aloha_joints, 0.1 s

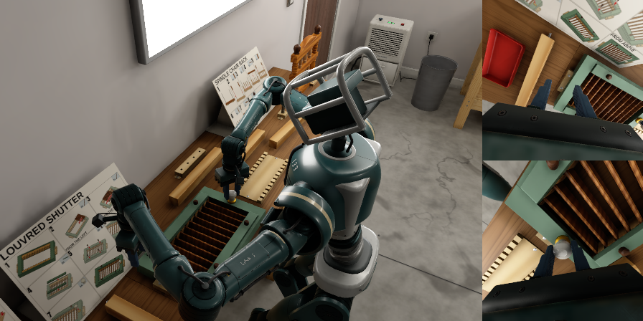R joints 98 19 -104 111 -87 77 123, 361 -17 78, 0 0 -100, 52 85 0, 32. L joints 109 77 -98 103 -84 99 -138, 410 413 185, 1 0 -100, 26 -96 0, 43. Torso joints 380. Base. Camera -136 908 1075, 35 -70 -63, -88 -47 3
[1.900, 1.343, -1.703, 1.802, -1.461, 1.732, -2.412, 0.39, 1.713, 0.325, -1.809, 1.945, -1.518, 1.344, 2.144, 0.29, 0.380, 0.000, 0.000, 0.000]

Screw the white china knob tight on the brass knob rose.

[1.903, 1.343, -1.701, 1.802, -1.460, 1.735, -2.411, 0.39, 1.732, 0.321, -1.823, 1.945, -1.501, 1.332, 2.607, 0.00, 0.379, 0.000, 0.000, 0.000]
